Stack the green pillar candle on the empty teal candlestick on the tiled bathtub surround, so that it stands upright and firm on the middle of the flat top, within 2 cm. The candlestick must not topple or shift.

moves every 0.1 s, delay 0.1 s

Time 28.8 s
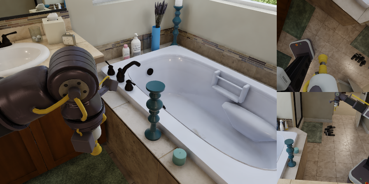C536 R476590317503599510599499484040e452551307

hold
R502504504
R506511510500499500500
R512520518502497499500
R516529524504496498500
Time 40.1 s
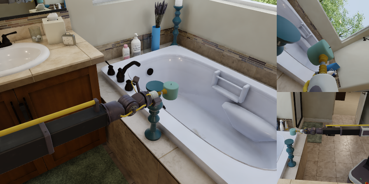C536 R526632431580508560528407475000e468628386

R477485545500494499500
R477492544500494500500
R481503536501495500500
R486513526
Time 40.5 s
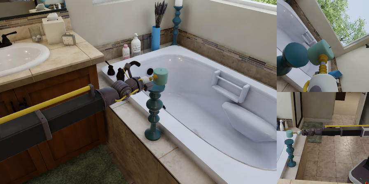C536 R517626450575507566530407477000e462622400

R492519515500498500500
R495519507
R498516502
R500512500
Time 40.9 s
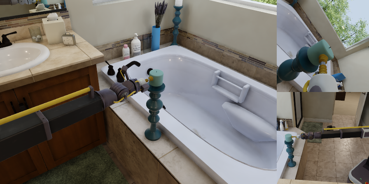C536 R514634455574507567530407477000e460628406

R500508500
R500506499
hold
hold
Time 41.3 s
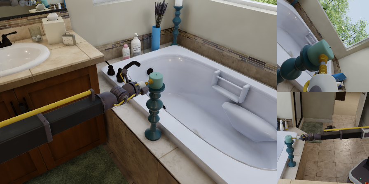C536 R514637455574507567530407477000e460632406

hold
R501502500500500500530
hold
hold
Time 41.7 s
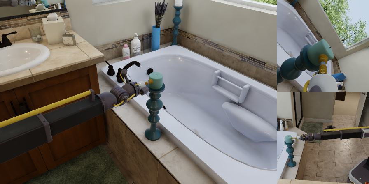C536 R514637455574506567529407477000e460632406

R500502500500500501500
hold
R500499501
R497499497
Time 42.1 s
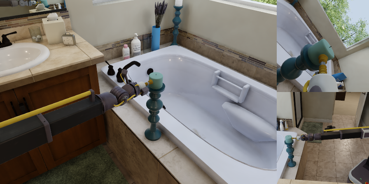C536 R514638455574507567530407477040e460632406

R491498491
R484497484498500502500
R478494480495500506500
R475492477491500509500
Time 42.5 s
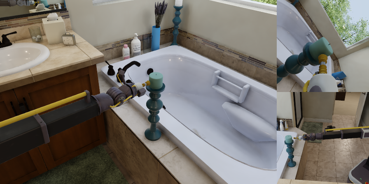C536 R509637451573510567532408479040e456631402

R475490477489500511500
R477490479489500512500
R477489480488500513500
R478488480488500513500
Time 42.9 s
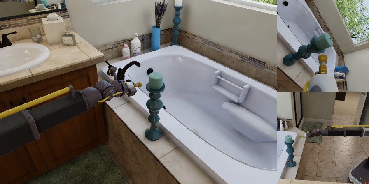C536 R499633441570532564547412493040e447619394

R480486481489500512500
R482487483490500511500
R486490487492500508500
R491493492495500505500
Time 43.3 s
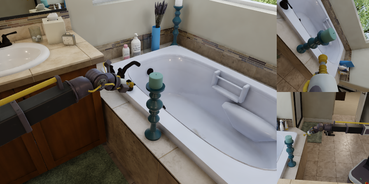C536 R490628434563552557561421505040e442605390

R496497496498500503500
hold
hold
hold
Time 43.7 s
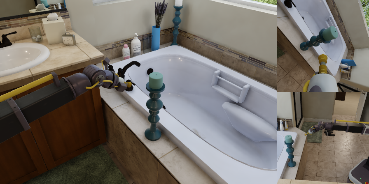C536 R489626432561556556564423508040e441601388

hold
hold
hold
hold
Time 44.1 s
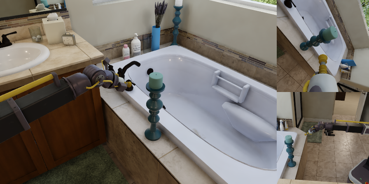C536 R489626432561556556564423508040e441601388

hold
hold
hold
hold
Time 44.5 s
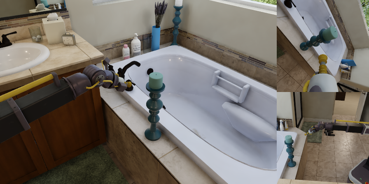C536 R489626432561556556564423508040e441601388

hold
hold
hold
hold
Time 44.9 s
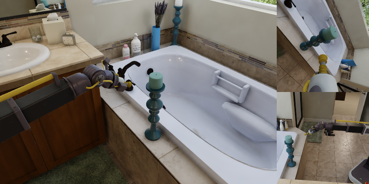C536 R489626432561556556564423508040e441601388

done
